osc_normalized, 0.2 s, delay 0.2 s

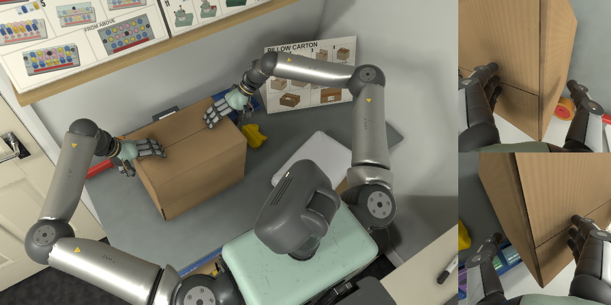R 621 -117 241, 2 56 -83, 2 83 56, 114, tips 0 -66 145, 23 66 146, 0 66 146, -23 66 146. L 592 193 245, -1 -50 -86, 3 86 -50, 115, tips 0 66 145, 23 -67 146, 0 -67 146, -23 -67 146. Camera -99 259 1258, 49 -27 -83, -48 -88 1

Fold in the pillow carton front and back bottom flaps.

[0.024, 0.000, 0.007, 0.005, 0.003, 0.024, -0.56, 0.000, 0.000, 0.000, 0.000, 0.000, 0.000, 0.000, 0.000, 0.000, 0.000, -0.008, 0.001, 0.004, 0.000, 0.001, 0.007, 0.005, 0.031, -0.57, 0.000, 0.000, 0.000, 0.000, 0.007, 0.000, 0.000, 0.000, 0.000, 0.000, 0.000, 0.000]
